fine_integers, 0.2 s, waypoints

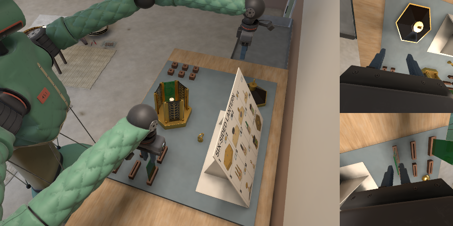R 633 -351 152, 0 0 -100, -94 33 0, 18. L 1030 166 209, 0 0 -100, -34 -94 0, 58. Base. Camera 739 -818 918, -4 66 -75, 100 2 -3
63301,-35085,15199,-18119,25659,36,1791,102979,16646,20905,-30936,5384,3,5833,0,0,0

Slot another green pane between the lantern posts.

63303,-34983,13062,-18028,25718,43,1441,103011,16630,20875,-30948,5389,18,5833,-1,-3,2
